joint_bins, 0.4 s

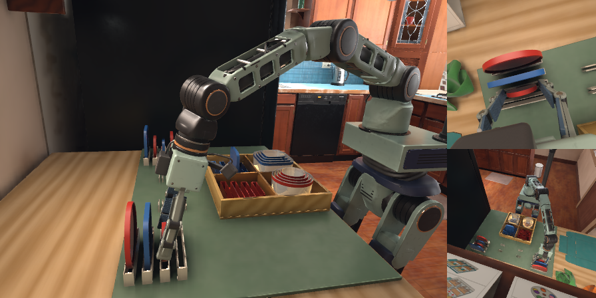R joints -25 68 1 45 -8 53 29, 723 287 61, 26 0 -96, 1 -100 0, 85. Torso joints 423. Base. Camera 718 786 408, -20 -93 -32, -98 19 4

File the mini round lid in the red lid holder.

128 128 128 128 128 128 128 121 128 128 128 128
